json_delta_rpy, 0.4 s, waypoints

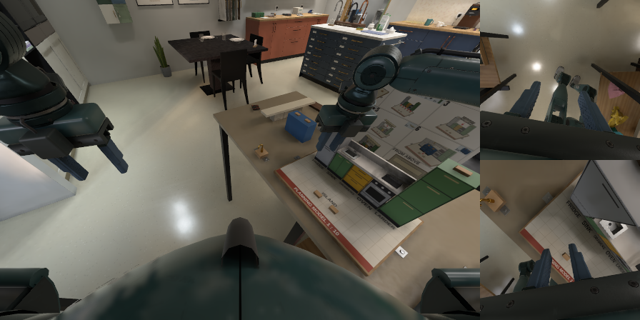R 451 -248 159, 10 1 -100, 2 -100 0, 29. L 306 267 228, 1 0 -100, 25 -97 0, 62. Base. Head 0 47. Camera 109 0 466, 68 0 -73, 0 -100 0

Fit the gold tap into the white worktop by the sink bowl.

{"right": {"position": {"x": 34.4, "y": 88.9, "z": -16.9}, "rotation": {"roll": 0.4, "pitch": 2.9, "yaw": -29.9}}, "left": {"position": {"x": 0.1, "y": 0.1, "z": 0.2}}, "base": {"forward": 0.1, "left": 0.0, "turn_left": 0.0}}
